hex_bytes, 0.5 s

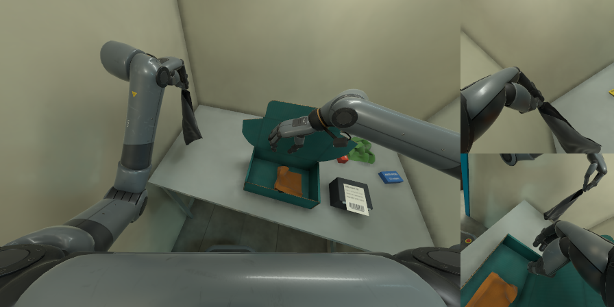R 186 432 330, 0 100 0, -95 0 30, 36, tips 17 21 123, 26 73 124, 6 73 125, -15 73 121. L -166 305 516, 11 94 33, -28 35 -89, 0, tips 15 -45 123, 24 -49 125, 6 -49 125, -13 -48 121. Base. Head 0 54. Camera 677, 0 81 58, 100 0 0

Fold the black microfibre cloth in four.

80A7FC7EA8008008009FF8008008008008008008008008008008008007FF7FD7EB800800800FFF800800800800800800800800800800800800800800800800800
